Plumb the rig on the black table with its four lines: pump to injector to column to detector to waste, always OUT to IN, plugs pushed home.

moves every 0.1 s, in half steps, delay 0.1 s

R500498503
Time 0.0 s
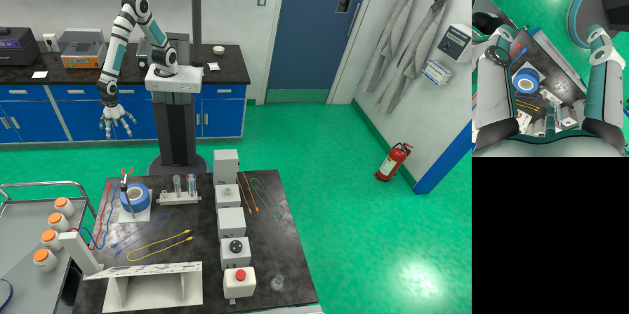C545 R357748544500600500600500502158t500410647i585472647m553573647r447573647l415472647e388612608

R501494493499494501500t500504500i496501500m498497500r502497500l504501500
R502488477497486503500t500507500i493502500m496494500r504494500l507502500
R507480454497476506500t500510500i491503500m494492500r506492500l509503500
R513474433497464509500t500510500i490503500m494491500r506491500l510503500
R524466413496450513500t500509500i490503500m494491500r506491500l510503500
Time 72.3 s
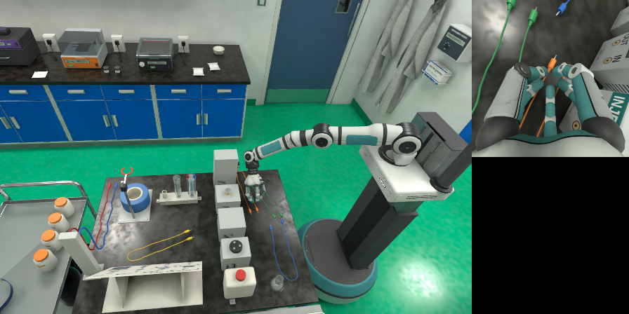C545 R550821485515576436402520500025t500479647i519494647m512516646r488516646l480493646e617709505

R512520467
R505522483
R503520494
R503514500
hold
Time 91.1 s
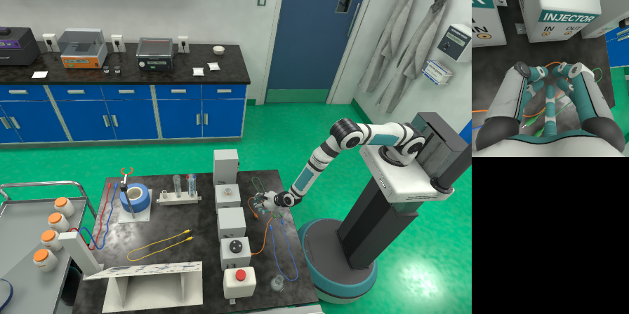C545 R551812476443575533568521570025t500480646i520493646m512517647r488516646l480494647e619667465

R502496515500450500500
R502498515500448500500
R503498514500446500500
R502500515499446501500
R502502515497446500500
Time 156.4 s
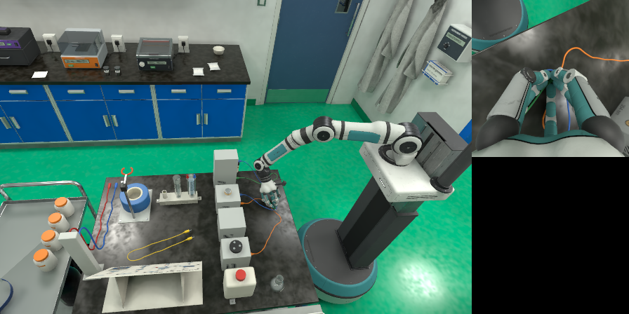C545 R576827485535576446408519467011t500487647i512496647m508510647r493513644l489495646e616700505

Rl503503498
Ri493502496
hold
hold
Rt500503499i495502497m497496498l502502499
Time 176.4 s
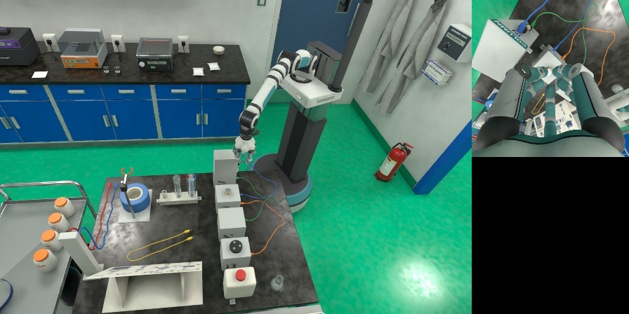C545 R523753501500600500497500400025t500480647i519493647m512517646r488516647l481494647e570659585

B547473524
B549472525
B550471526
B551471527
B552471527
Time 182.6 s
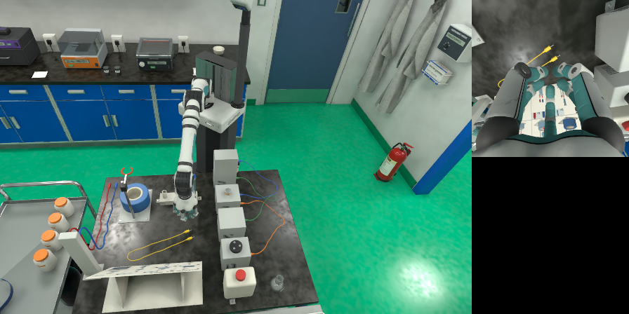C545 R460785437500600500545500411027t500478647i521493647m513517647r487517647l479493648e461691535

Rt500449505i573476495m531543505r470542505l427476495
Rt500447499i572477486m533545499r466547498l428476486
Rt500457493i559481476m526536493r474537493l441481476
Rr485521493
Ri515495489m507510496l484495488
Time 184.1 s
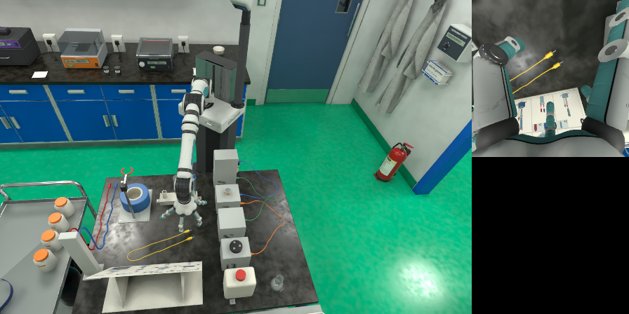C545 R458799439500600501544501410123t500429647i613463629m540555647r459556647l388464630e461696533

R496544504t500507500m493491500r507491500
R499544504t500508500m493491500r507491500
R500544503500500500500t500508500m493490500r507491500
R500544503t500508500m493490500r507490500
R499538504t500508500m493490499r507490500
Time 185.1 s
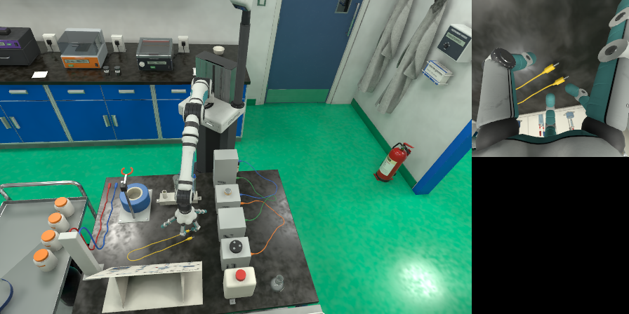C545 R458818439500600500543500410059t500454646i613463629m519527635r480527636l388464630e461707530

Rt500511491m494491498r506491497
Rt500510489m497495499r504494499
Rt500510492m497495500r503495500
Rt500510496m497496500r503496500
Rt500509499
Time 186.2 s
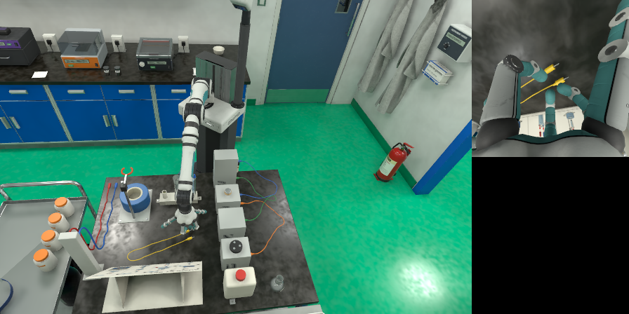C545 R458818439500600500543500410023t500479632i612464630m511515632r489515632l388464630e461707530

R496520502t500500501i501499499m501501501r499501501l500500499
R497538500m501501501
R500546500l498499498
R500546503
R500536503
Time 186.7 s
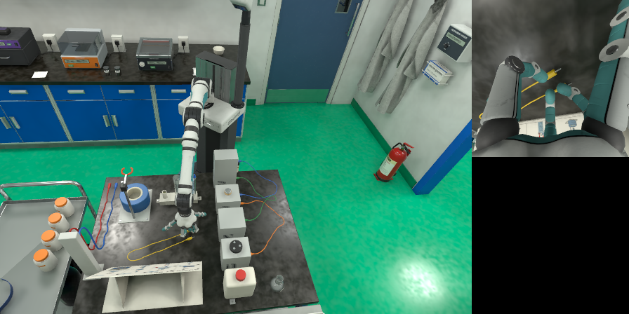C545 R458826439500600500543500410024t500480633i613463629m512516632r488516633l392465633e460716529

R499526501
R499516501l496499496
R499510504
Rl500501500
Rl499500499
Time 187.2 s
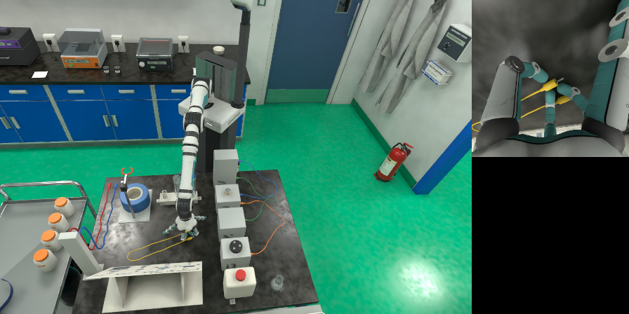C545 R457832439500600500543500410024t500480632i613463629m512516632r488516633l392465633e460720529

Rl497499497
Rl495498496
Rt500503500m498498500r502498500l494498494
Rt500505500m497496500r503496500l495498495
hold
R499502504t500504500m497496500r503496500l499500499
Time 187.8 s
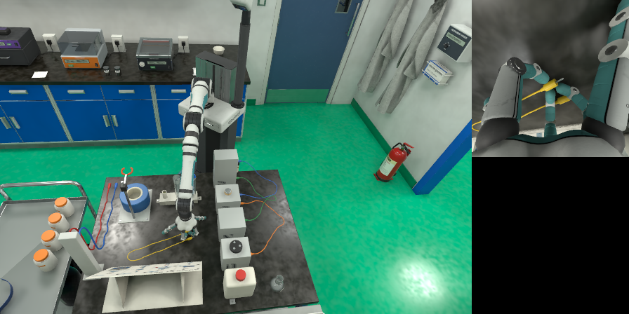C545 R458832439500600500543500410016t500484632i613463629m510513632r491513632l387463629e460720529

Rt500504500m497496500r503496500
Rt500499500m500501500r500500501
Rt500501499i499501501m499499499r500499499l501500502
Rt500502498i496502504m499499498r501498498l505502504
Ri493502506r501499498l506502505
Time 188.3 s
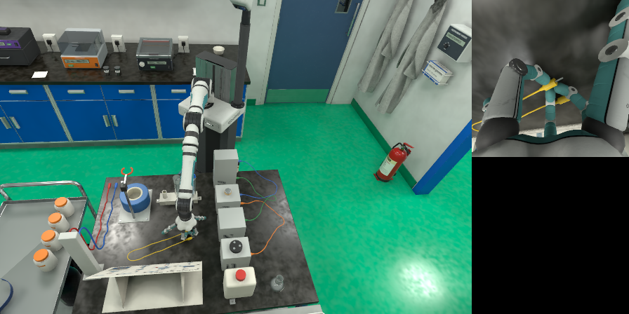C545 R457832439500600500543500410012t500485632i612464630m508512632r492511632l388464630e460720529

Rm499498499r501498499l508503507
Ri494502505l505501504
hold
Rt500503499i494502505l505501504
hold
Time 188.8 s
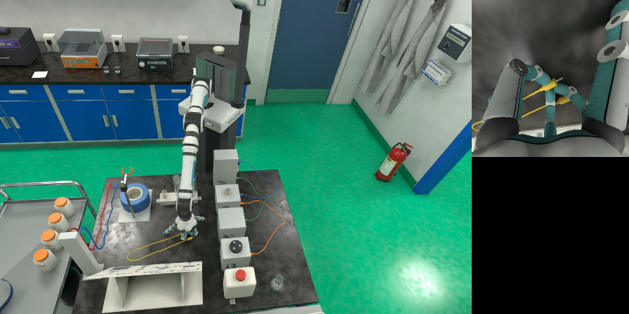C545 R457832439499600500543500410012t500486632i609465633m508511632r492511632l393466635e460720529

R502498504
R502492504
R500486503t500503498i494502505m499497499
R500480503
R500476503
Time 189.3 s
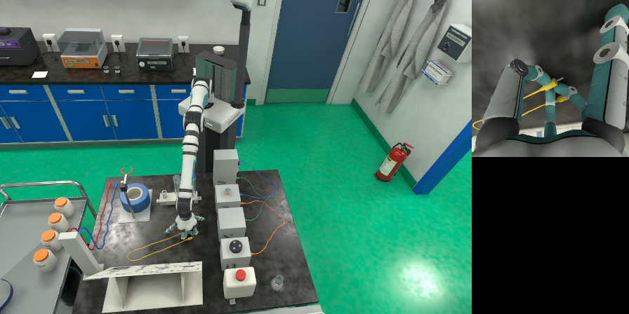C545 R458830439500600500543500410012t500486632i604467637m508511632r492511632l397466638e460718529

R500474503
R499472504
R499470504
R500472503
R500482503
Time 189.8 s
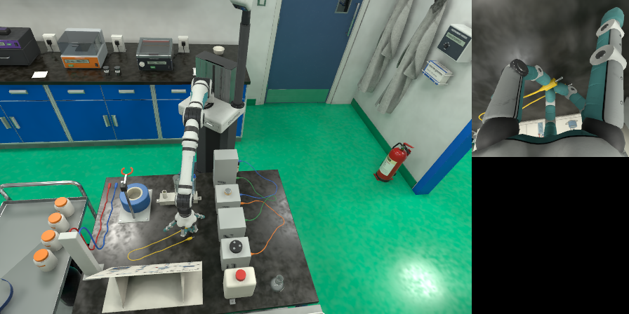C545 R458823439500600500543500410012t500486632i602467638m508511632r492511632l397467638e460711529

hold
hold
R499482501
R500464503t500505496m498496497r502496497
R500442503t500508494i499500500m496494495r504494495l501500501
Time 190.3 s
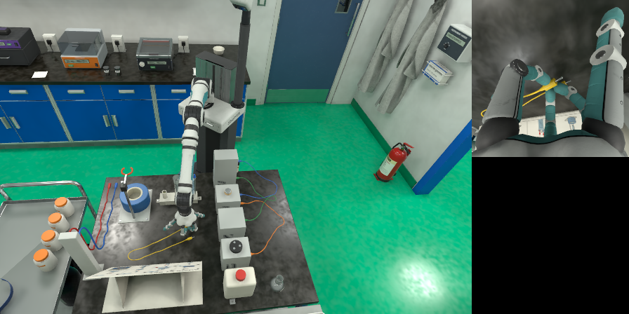C545 R458819439500600500543500410011t500486632i602467638m508511632r492511632l397467638e460708530

R499430504i498500501l502501501
R499412501r503494496
R500400503i495501503l502501501
R500386503i495502503l505502503
R499378504i495502503m497494496l506502504
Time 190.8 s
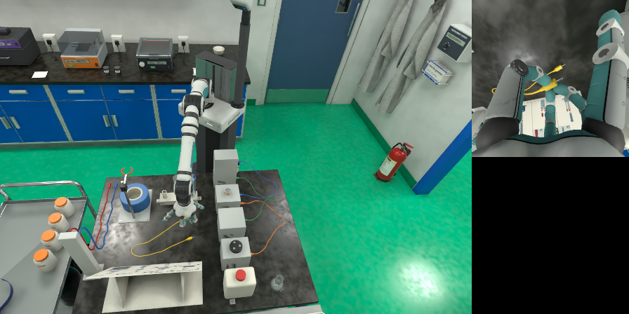C545 R458795439500600499543499410010t500487632i598468641m507511632r492511632l401468640e460693534

R499376504500504500500i496502502l506502503
R500378506497508500500i496501502l504501502
R500378506492514500500
R500376506484524499500i496501502l503501501
R500374506479536496500
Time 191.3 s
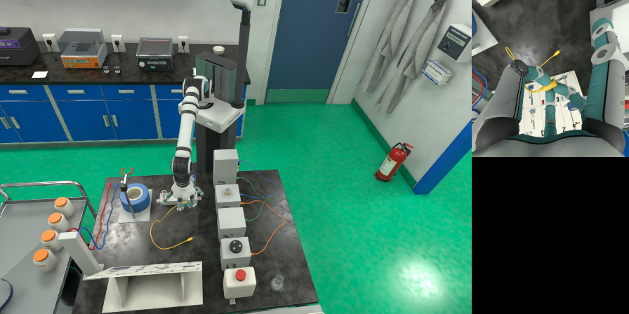C545 R458763439499600492533493406010t500487632i592470644m507511632r492511632l407470644e461674543

R499376507474544495500
R499378510470552491500i498501501l502501501
R500378508464558489500
R500380508461560483500
R499386510461558477500
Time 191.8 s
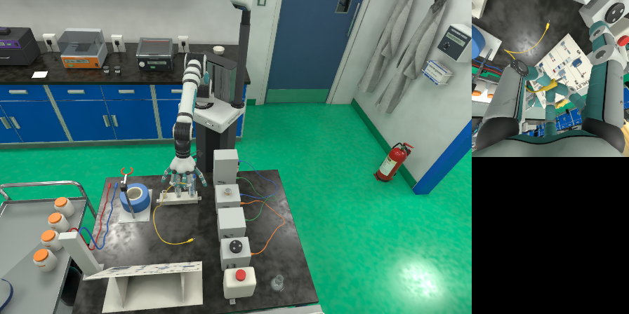C545 R458730440497593464483464408010t500487632i590471645m507511632r492511632l411471645e462653563

R499390510459558473500
R499392510458556469500
R500394511459554465500
R500394511459550462500
R499392510457546458500
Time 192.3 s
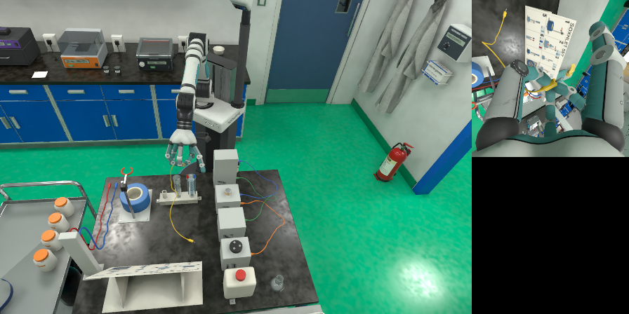C545 R458701441495574433431449449010t500487632i589471645m507511632r492511632l411471645e462641585

R499388510457544455500
R499384513459540450500
R500382511460534452500
R499380513463528455500
R500380511466524457500
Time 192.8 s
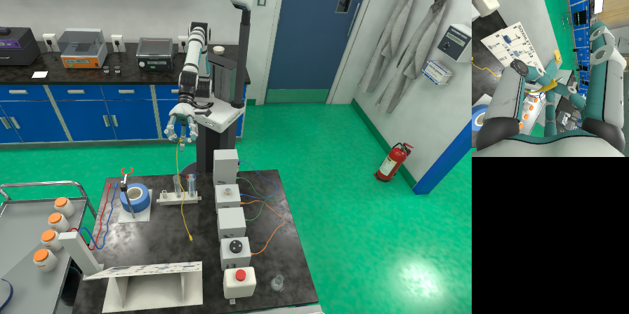C545 R458669442494546411403476494010t500487632i589471645m507511632r492511632l411471645e463636600

R499378513472518463500
R499378513478512471500
R498378514485508481500
R500378514493504490500
R500378514496500496500
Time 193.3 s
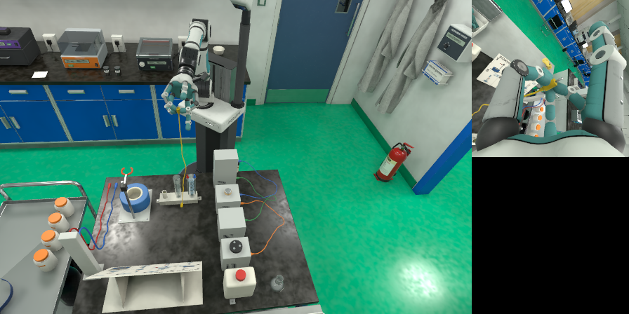C545 R458636445493531405400499507010t500487632i589471645m507511632r492511632l411471645e463636605

R499378516
R498378517m498493495r502494496
R499380516
R500398514
R499420513
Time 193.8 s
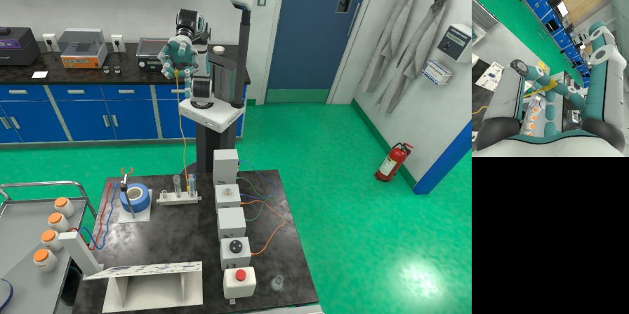C545 R459605448494531405400500507010t500487632i589471645m508510632r492510632l411471645e463637596

R498440511
R499456510
R499476507
hold
hold
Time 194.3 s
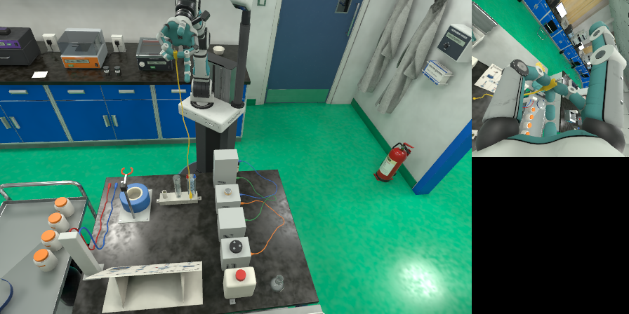C545 R459596449494531405400500507010t500487632i589471645m508510632r492510632l411471645e463639590

hold
hold
hold
B499500500
B497502498
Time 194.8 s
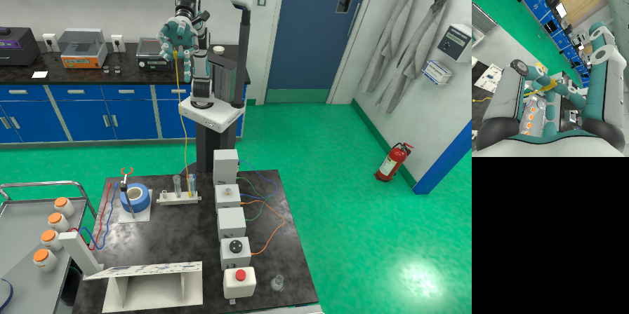C545 R459596449494530405400500507010t500487632i589471645m508510632r492510632l411471645e463639590

B494504496
B490507495
B485509493
R502496507500502500500 B482512491
B478514489
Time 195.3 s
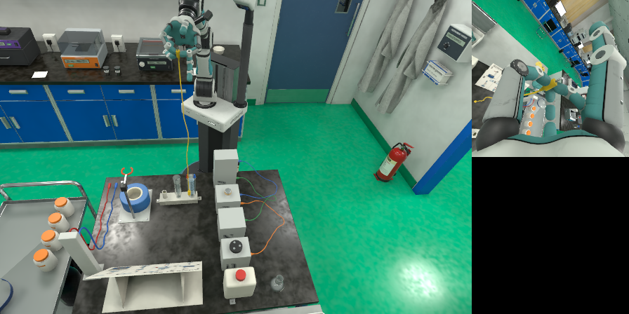C545 R461596453491531405400500509010t500487632i589471645m508510632r492510632l411471645e469639593

B475516488
B472518486
B469520484
B466522483
B463524481
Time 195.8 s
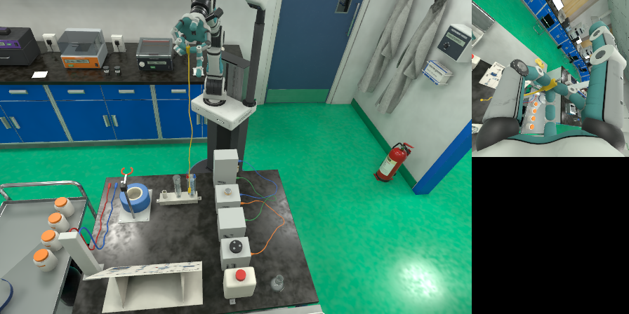C545 R468596461486531406401500515010t500487632i589471645m508510632r492510632l411471645e484639601

B460526480
B458527479
B456529477
B454531476
B451532475
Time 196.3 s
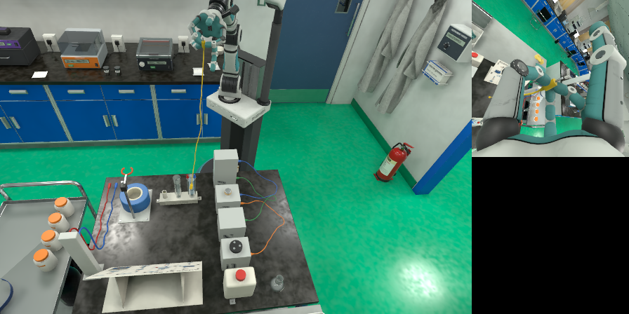C545 R480596473478531407403500523010t500487632i589471645m508510632r492510632l411471645e507639611

B450533475
B449534474
B448534473
B446535473
B446536473
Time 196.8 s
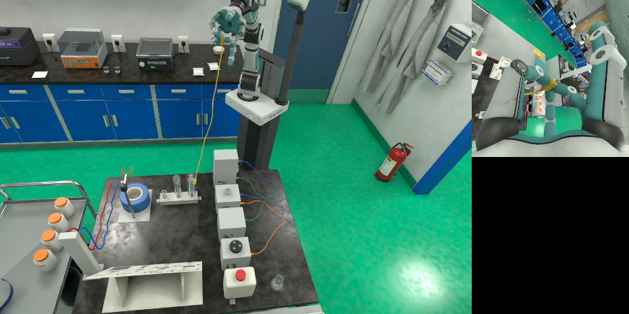C545 R495596486469531410405500533010t500487632i589471645m508510632r492510632l411471645e535639621

B446536472
R500498503 B446536472
B445536472
B446536472
B446535473
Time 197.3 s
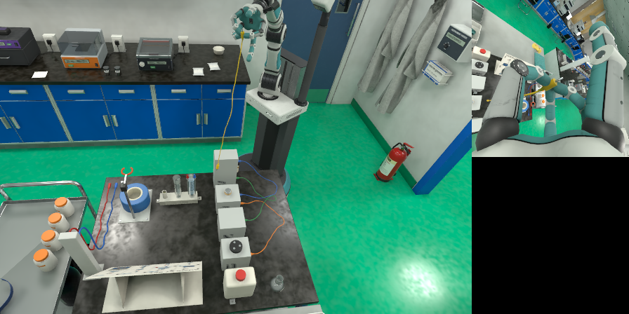C545 R512596498460531414409500542010t500487632i589471645m508510632r492510632l411471645e567639628

B447534473
B449534474
B450533474
B452532475
B453531476
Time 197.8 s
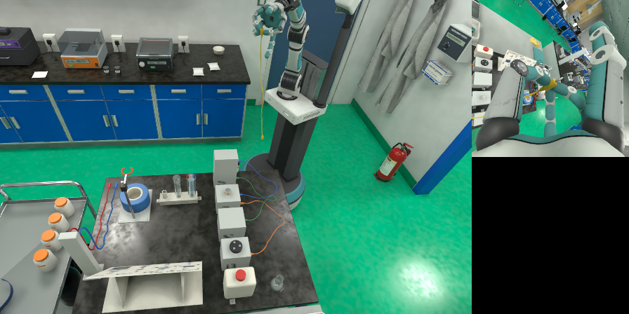C545 R530596508451531418414500551010t500487632i589471645m508510632r492510632l411471645e596639631

B455529478
B457527479
B460526479
B463525480
B466523483
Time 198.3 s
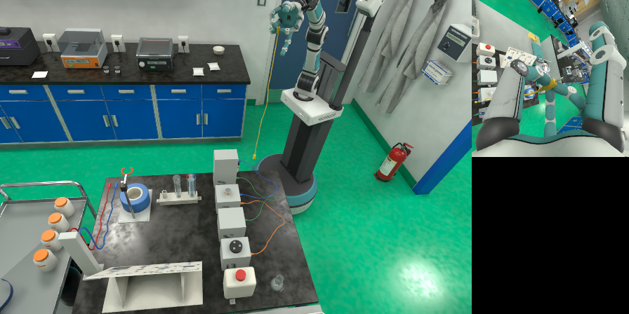C545 R544596515445531422418500558010t500487632i589471645m508510632r492510632l411471645e621639632

B469520485
B472518485
Rm498494496 B475516487
B478514489
B481512491
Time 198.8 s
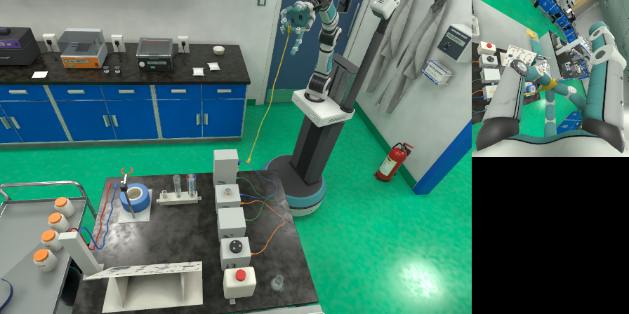C545 R554596518441531425422500562010t500487632i589471645m508510632r492510632l411471645e636639632

B485509492
B489507494
B493504497
hold
B499502499
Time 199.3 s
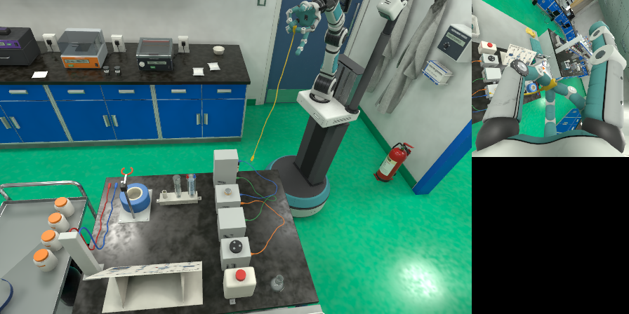C545 R558596519440531426423500563010t500487632i589471645m508510632r492510632l411471645e642639631

B500506498
B499511497
B499515497
B499520496
B499525495
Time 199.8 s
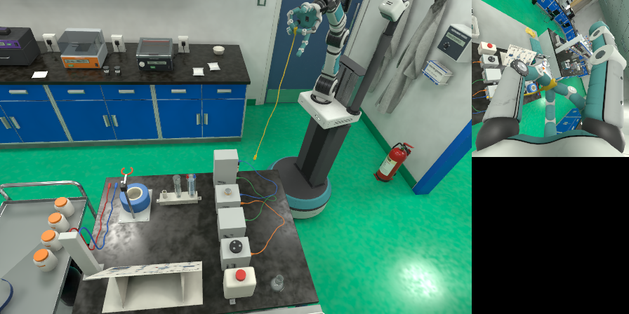C545 R559596515439531427423500564010t500487632i589471645m508510632r492510632l411471645e645639626

B499530493
B498534492
B498538491
B498542490
B498546490
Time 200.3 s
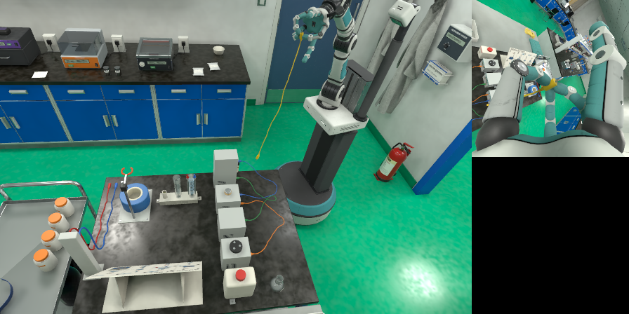C545 R563596501437531429425500567010t500487632i589471645m508510632r492510632l411471645e652639609

B498549489
B498552488
B497555488
B497557487
B497559486
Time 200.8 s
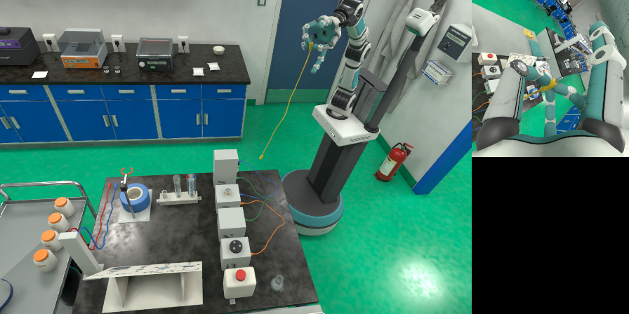C545 R568596480433531432428500570010t500487632i589471645m508510632r492510632l411471645e661639584

B497561486
B497562486
B498563486
B498564486
B497564486
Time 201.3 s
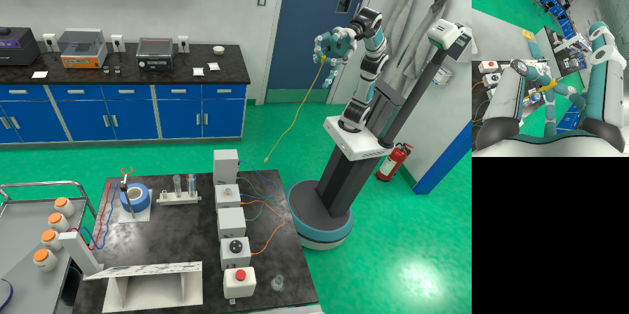C545 R572596455430531436432500574010t500487632i589471645m508510632r492511632l411471645e671639554

B497563486
B497563486
B497562486
B497560486
B498558486
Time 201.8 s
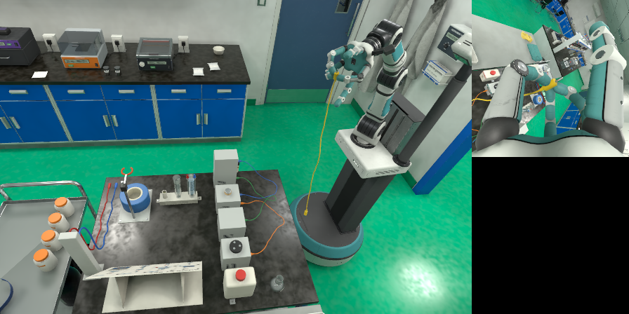C545 R576596430427531439436500577010t500487632i589471645m508510632r492510632l411471645e680639524

B498556487
B498553488
B498551489
B498548489
B497544490
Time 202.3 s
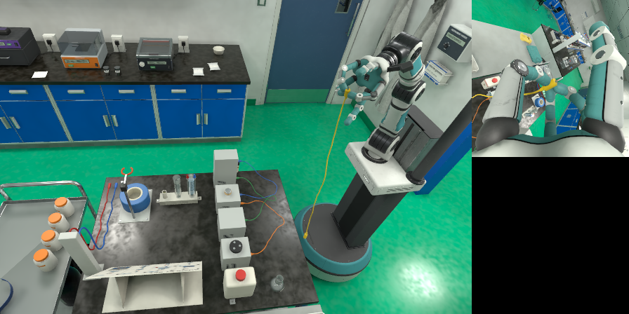C545 R577596409424531443440500580010t500487632i589471645m508510632r492510632l411471645e686639498

B498540491
B498536492
B499532493
B499527494
B499522495
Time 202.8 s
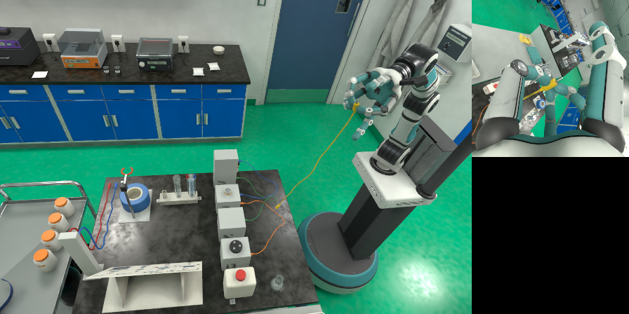C545 R578596394422531445442500582010t500487632i589471645m508510632r492510632l411471645e689639481

Rm499494496r501494496 B499518496
B499513497
B499508498
hold
hold
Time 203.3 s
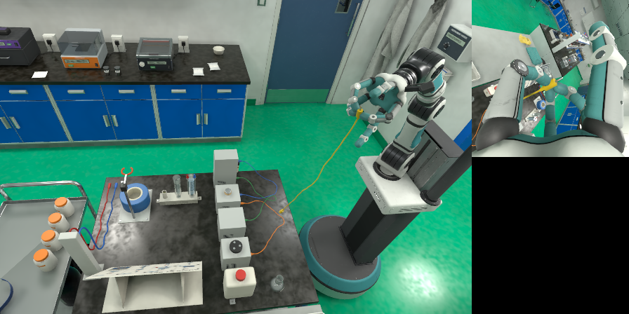C545 R578596390422531446443500582010t500487632i589471645m508510632r492510632l411471645e690639475

hold
hold
hold
hold
hold
